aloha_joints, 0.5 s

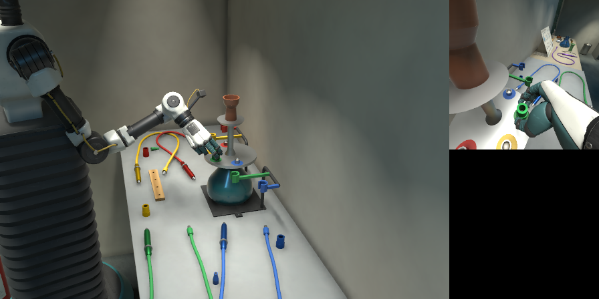R joints 18 5 93 -35 -85 102, 525 -378 222, 53 -6 -84, -12 -99 -1, 27, tips 16 23 124, 25 64 125, 6 67 125, -10 43 56, -22 42 51. Torso joints 432. Base. Camera -152 -1603 922, 45 77 -44, 87 -50 1
[0.319, 0.090, 1.625, -0.618, -1.491, 1.787, 0.28, 0.016, 0.023, 0.124, 0.025, 0.064, 0.125, 0.006, 0.067, 0.125, -0.010, 0.043, 0.056, -0.022, 0.042, 0.051, 0.432, 0.000, 0.000, 0.000]

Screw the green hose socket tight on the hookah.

[0.116, 0.539, 1.851, 0.305, -1.132, 1.167, 0.29, 0.016, 0.024, 0.124, 0.024, 0.069, 0.125, 0.006, 0.068, 0.125, -0.010, 0.041, 0.062, -0.022, 0.040, 0.055, 0.432, 0.000, 0.000, 0.000]
